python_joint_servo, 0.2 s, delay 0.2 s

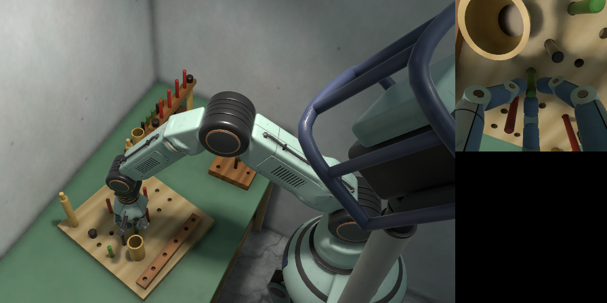R joints -14 46 90 -2 38 27, 530 137 81, 0 0 -100, 98 -19 0, 14, tips 0 -14 147, 13 8 147, -13 8 147. Torso joints 308. Camera 98 601 1207, 21 -58 -78, -90 -42 7
arm.servo_j([-0.247, 0.809, 1.575, -0.039, 0.670, 0.468])
arm.gripper.move(0.014)
arm.move_thumb(0.000, -0.014, 0.147)
arm.move_index(0.013, 0.008, 0.147)
arm.move_middle(-0.013, 0.008, 0.147)
torso.move(0.308)

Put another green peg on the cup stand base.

arm.servo_j([-0.247, 0.817, 1.575, -0.040, 0.662, 0.468])
arm.gripper.move(0.000)
arm.move_thumb(0.000, -0.006, 0.143)
arm.move_index(0.004, 0.002, 0.142)
arm.move_middle(-0.003, 0.002, 0.142)
